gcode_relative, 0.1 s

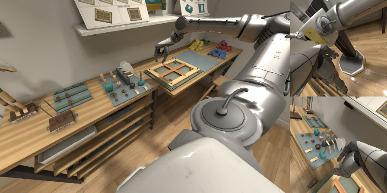R 551 -521 199, -1 9 -100, 90 43 3, 14, tips 15 29 135, 16 72 136, 7 47 80, -11 43 71. L 306 361 218, 0 0 -100, 71 71 0, 104, tips 9 10 133, 25 -112 135, 6 -113 135, -11 -113 131. Base. Head -38 46. Camera 116 -50 503, 55 -43 -72, -62 -78 0

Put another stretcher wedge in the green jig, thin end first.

T1 G91 G1 X6.8 Y26.7 Z-0.4 A-0.6 B-0.1 C2.3 S14.0
